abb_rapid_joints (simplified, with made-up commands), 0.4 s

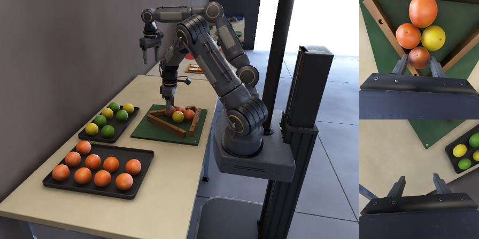R joints 1 34 4 60 -22 87 34, 561 -282 230, 0 0 -100, 50 86 0, 68. L joints -37 51 5 91 -24 55 57, 410 -87 56, 0 0 -100, 0 100 0, 53. Torso joints 517. Base. Camera 116 1043 628, 19 -86 -48, -98 -22 1
T_ROB_R: MoveAbsJ [0.6,33.5,3.6,60.3,-22.2,87.1,33.8], v10, fine, tool0;
T_ROB_R: g_MoveTo 67.6;
T_ROB_L: MoveAbsJ [-36.6,50.6,5.5,90.7,-24.2,54.7,57.5], v10, fine, tool0;
T_ROB_L: g_MoveTo 52.7;
Set_torso [516.7];
Set_base [0.0,0.0,0.0];

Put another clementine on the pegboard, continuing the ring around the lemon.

T_ROB_L: MoveAbsJ [-36.4,51.8,5.0,91.3,-24.7,52.9,57.7], v40, fine, tool0;
T_ROB_L: g_MoveTo 57.1;
Set_base [-0.1,-0.1,0.0];
